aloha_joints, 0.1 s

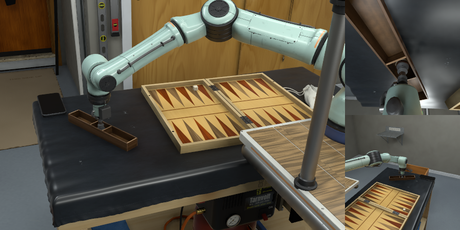R joints -39 77 53 66 -60 64 76, 641 563 13, -1 0 -100, 30 -95 0, 0. Camera -505 781 670, 82 -33 -46, -36 -93 3
[-0.677, 1.349, 0.927, 1.150, -1.052, 1.112, 1.319, 0.00]

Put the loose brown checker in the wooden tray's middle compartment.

[-0.679, 1.355, 0.926, 1.145, -1.055, 1.111, 1.317, 1.00]
